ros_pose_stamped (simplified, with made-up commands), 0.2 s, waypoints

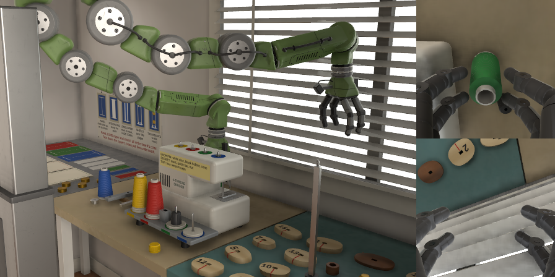R 642 -530 332, 11 1 -99, 33 94 4, 86, tips 19 -51 145, 18 51 144, -18 46 145, -18 -51 144. L 559 -98 93, 0 0 -100, 100 -1 0, 44, tips 18 30 147, 18 -30 147, -18 -30 147, -18 30 146. Base. Camera -597 -1277 606, 67 71 -22, 73 -69 1
right_pose: {position: {x: 0.6418, y: -0.5298, z: 0.3323}, orientation: {x: 0.170, y: 0.984, z: 0.012, w: 0.055}}
right_gripper: {position: 0.0859}
right_thumb: {thumb_x: 0.0185, thumb_y: -0.0511, thumb_z: 0.1448}
right_index: {index_x: 0.0184, index_y: 0.0508, index_z: 0.1444}
right_middle: {middle_x: -0.0184, middle_y: 0.0463, middle_z: 0.1447}
right_ring: {ring_x: -0.0184, ring_y: -0.0506, ring_z: 0.1443}
left_pose: {position: {x: 0.5592, y: -0.0982, z: 0.0929}, orientation: {x: 0.711, y: 0.703, z: 0.000, w: 0.001}}
left_gripper: {position: 0.0436}
left_thumb: {thumb_x: 0.0184, thumb_y: 0.0296, thumb_z: 0.1468}
left_index: {index_x: 0.0184, index_y: -0.0300, index_z: 0.1466}
left_middle: {middle_x: -0.0184, middle_y: -0.0298, middle_z: 0.1467}
left_ring: {ring_x: -0.0184, ring_y: 0.0299, ring_z: 0.1464}
base: {forward: 0.0000, left: 0.0000, turn_left: 0.000}

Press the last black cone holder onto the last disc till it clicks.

right_pose: {position: {x: 0.6432, y: -0.5286, z: 0.3318}, orientation: {x: 0.172, y: 0.984, z: 0.011, w: 0.052}}
right_gripper: {position: 0.1261}
right_thumb: {thumb_x: 0.0185, thumb_y: -0.0741, thumb_z: 0.1468}
right_index: {index_x: 0.0184, index_y: 0.0738, index_z: 0.1464}
right_middle: {middle_x: -0.0184, middle_y: 0.0743, middle_z: 0.1467}
right_ring: {ring_x: -0.0184, ring_y: -0.0736, ring_z: 0.1463}
left_pose: {position: {x: 0.5596, y: -0.0982, z: 0.0927}, orientation: {x: 0.711, y: 0.703, z: -0.001, w: 0.001}}
left_gripper: {position: 0.0434}
left_thumb: {thumb_x: 0.0193, thumb_y: 0.0297, thumb_z: 0.1465}
left_index: {index_x: 0.0184, index_y: -0.0297, index_z: 0.1465}
left_middle: {middle_x: -0.0184, middle_y: -0.0303, middle_z: 0.1471}
left_ring: {ring_x: -0.0184, ring_y: 0.0297, ring_z: 0.1464}
